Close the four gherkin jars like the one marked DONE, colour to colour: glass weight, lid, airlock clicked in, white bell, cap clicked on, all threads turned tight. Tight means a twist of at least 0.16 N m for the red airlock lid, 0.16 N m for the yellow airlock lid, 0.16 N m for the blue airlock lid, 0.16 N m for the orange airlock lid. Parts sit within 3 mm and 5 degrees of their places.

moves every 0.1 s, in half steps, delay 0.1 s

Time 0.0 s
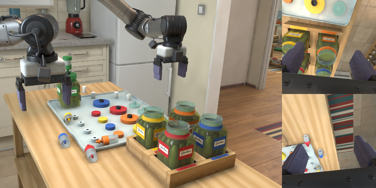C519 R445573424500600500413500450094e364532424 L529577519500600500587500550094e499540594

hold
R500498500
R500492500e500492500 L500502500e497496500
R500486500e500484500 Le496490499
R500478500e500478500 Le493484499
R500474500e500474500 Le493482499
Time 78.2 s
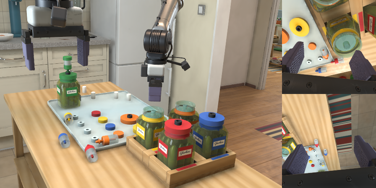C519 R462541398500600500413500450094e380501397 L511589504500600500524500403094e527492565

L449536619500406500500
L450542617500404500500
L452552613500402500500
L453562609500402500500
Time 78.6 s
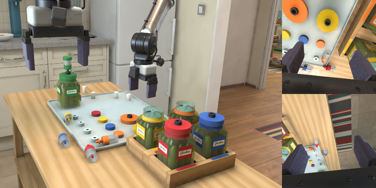C519 R462541398500600500413500450094e380501397 L501598528500600500581500441094e522489577

L459578597501406501500
L464590583501416501500
L474590556500442500500
L484580532500470500500
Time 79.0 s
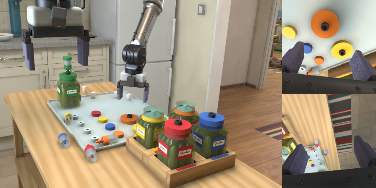C519 R461541398500600500413500450094e380501397 L493615546500600500600500495094e509499585

L496550510500488500500
L501518501
hold
hold
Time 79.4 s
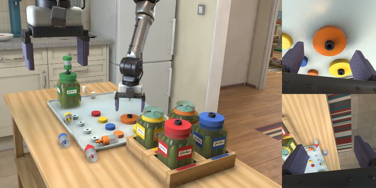C519 R462541398500600500413500450094e380500397 L493622547500600500600500500094e505504585

L499522499
L500546500
L497554500
L500546500499500499478
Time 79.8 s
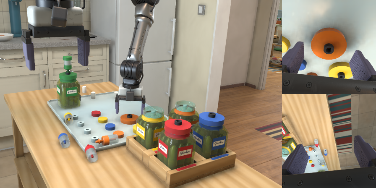C519 R461541398500600500413500450094e380501397 L493628547499600500600501500094e502510582

L501528501
L500512500
hold
hold
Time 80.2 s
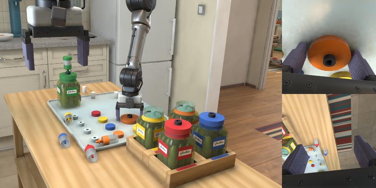C519 R462541398500600500413500450094e380501397 L493633547500600500600500500078e500512581

L500500500
hold
L501500501500500500494
hold
L500500500
hold
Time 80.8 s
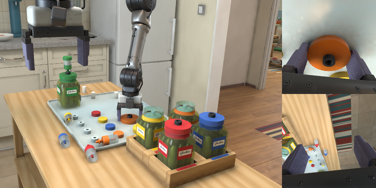C519 R462541398500600500413500450094e380501397 L493633547500600500600500500077e500512581

hold
L501466499500498500500
L504428496500492500500
L517396489500470500500
L528384475500446500500
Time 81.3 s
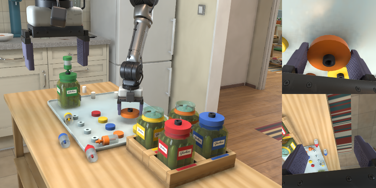C519 R462541398500600500413500450094e380501397 L495617546500600500599500514077e505503586

L544386456500422500500e548424514
L561400442500408500500e544440502
L575416428499402501500e531462494
L582430421499398501500e521482490
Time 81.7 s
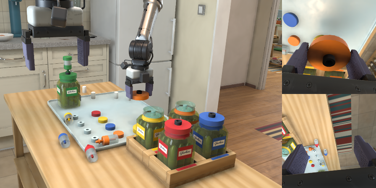C519 R461541398500600500413500450094e380501397 L508597533500600500570500572077e513491588

L589446417500398500500
L592458411500400500500
L592470411500400500500
L592478411499398499500
